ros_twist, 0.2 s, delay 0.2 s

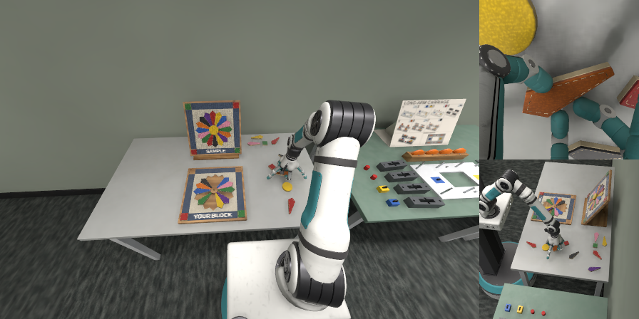R 565 -118 28, 1 0 -100, 100 -4 1, 30, tips 0 -23 133, 105 -34 136, 12 18 133, -13 20 133, -107 -35 133. Base. Camera 21 181 798, 66 -4 -75, -5 -100 0

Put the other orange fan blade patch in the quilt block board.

twist: {linear: {x: -0.081, y: 0.226, z: 0.035}, angular: {x: 0.03, y: 0.00, z: -0.17}}
gripper: {position: 0.026}
thumb: {thumb_x: 0.000, thumb_y: 0.000, thumb_z: 0.000}
index: {index_x: 0.000, index_y: 0.000, index_z: 0.000}
middle: {middle_x: 0.000, middle_y: 0.000, middle_z: 0.000}
ring: {ring_x: 0.000, ring_y: 0.000, ring_z: 0.000}
little: {little_x: 0.000, little_y: 0.000, little_z: 0.000}
cmd_vel: {linear: {x: 0.000, y: 0.000}, angular: {z: 0.00}}
